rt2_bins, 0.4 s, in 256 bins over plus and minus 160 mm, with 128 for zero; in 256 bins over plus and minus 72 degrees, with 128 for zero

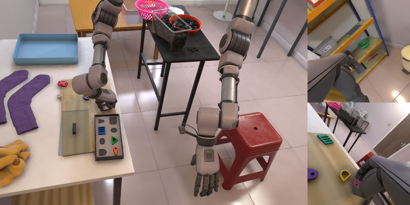R 211 -355 25, 0 0 -100, -52 85 0, 21, tips 15 29 124, 22 64 126, 5 64 125, -11 40 63, -27 38 56. L 622 -23 104, 0 0 -100, -100 0 0, 96, tips 15 12 123, 26 -105 124, 5 -106 125, -16 -106 122, -40 -102 103. Base. Camera 1082 -308 916, -71 14 -69, 8 99 12

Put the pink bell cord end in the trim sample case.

0 133 127 157 127 127 103 240 128 128 128 128 128 128 128 128 128 128 129 127 128 128 128 128 128 128 128 128 128 0 128 128 128 128 128 128 128 128 128 128 128 128 128 128 128 128 128 128
